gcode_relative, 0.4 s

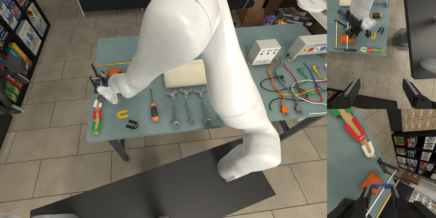R 562 64 141, 67 34 -67, 46 51 72, 42. L 378 259 385, 10 -13 -99, -99 12 -11, 85. Camera 8 -21 750, 48 -16 -86, -32 -95 0

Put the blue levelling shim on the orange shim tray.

T1 G91 G1 X7.5 Y-1.4 Z-21.5 A-14.7 B-5.7 C4.4 S32.2
